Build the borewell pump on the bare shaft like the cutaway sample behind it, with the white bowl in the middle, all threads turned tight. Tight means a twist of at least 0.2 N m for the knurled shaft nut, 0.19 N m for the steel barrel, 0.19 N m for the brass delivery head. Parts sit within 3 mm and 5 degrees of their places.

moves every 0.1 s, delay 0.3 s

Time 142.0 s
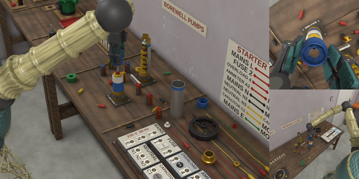C536 R478751655500600500527500596050e482644546

R499511500
R500511500
R500511500
R500511500
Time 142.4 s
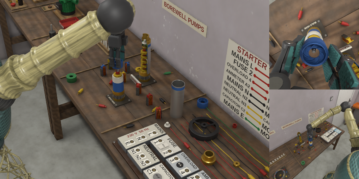C536 R478756655500600500527500596050e483645548

R499510500
R499510500e504506502
R500510500
R500511500
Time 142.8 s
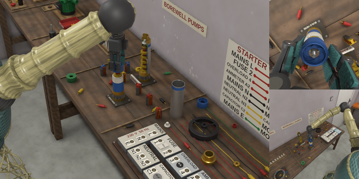C536 R478761655500600500528500596050e484647550

R500511500
R499510500
R499508500
R500505500
